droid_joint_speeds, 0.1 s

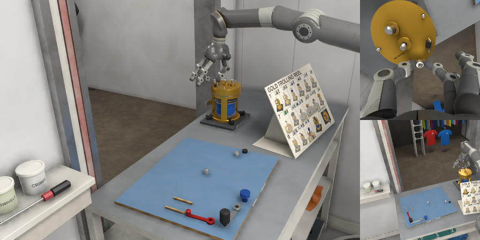R joints 3 73 -15 24 -13 90 -92, 869 -89 1006, 14 -3 -99, 55 83 6, 20, tips 0 -22 174, 30 94 176, 0 22 178, -30 102 174. Torso joints 818. Base. Camera 99 1320 1522, 52 -75 -41, -83 -56 -4

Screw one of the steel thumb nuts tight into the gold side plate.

[0.01, -0.08, 0.17, 0.15, -0.14, -0.13, -1.22, 0.83, 0.000, -0.009, 0.003, 0.000, 0.029, -0.010, 0.000, 0.014, 0.008, 0.000, 0.034, -0.020, 0.001, 0.000, 0.000, 0.00]
